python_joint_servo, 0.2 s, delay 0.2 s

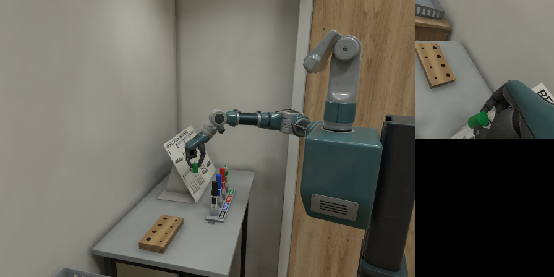R joints 86 57 -83 94 94 -58 -9, 598 -183 193, 0 0 -100, 71 70 0, 9, tips 15 29 124, 16 61 125, 7 44 63, -10 42 57, -22 41 51. Torso joints 677. Base. Camera 1 799 617, 46 -85 -26, -88 -48 1
arm.servo_j([1.507, 0.989, -1.447, 1.632, 1.635, -1.004, -0.163])
arm.gripper.move(0.009)
arm.move_thumb(0.015, 0.029, 0.124)
arm.move_index(0.016, 0.061, 0.125)
arm.move_middle(0.007, 0.044, 0.063)
arm.move_ring(-0.010, 0.042, 0.057)
arm.move_little(-0.022, 0.041, 0.051)
torso.move(0.677)
base.move(0.000, 0.000, 0.000)

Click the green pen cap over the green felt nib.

arm.servo_j([1.489, 1.181, -1.409, 1.632, 1.771, -1.055, -0.381])
arm.gripper.move(0.000)
arm.move_thumb(0.017, 0.042, 0.121)
arm.move_index(0.018, 0.049, 0.121)
arm.move_middle(0.007, 0.045, 0.062)
arm.move_ring(-0.011, 0.042, 0.057)
arm.move_little(-0.021, 0.042, 0.051)
